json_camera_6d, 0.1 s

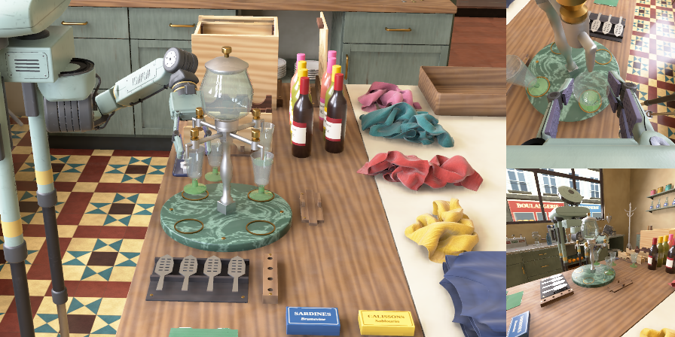R -146 -51 1811, 17 91 -37, -97 9 -23, 56. Base. Camera 858, 2 -91 -42
{"arm": {"position": [-0.146, -0.051, 1.811], "rotation": [0.180, -0.402, -0.898, -0.969, 0.086, -0.233], "gripper": 0.056}, "base": [0.000, 0.000, 0.000]}

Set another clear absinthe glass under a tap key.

{"arm": {"position": [-0.146, -0.048, 1.810], "rotation": [0.174, -0.403, -0.898, -0.970, 0.085, -0.226], "gripper": 0.052}, "base": [0.000, 0.000, 0.000]}
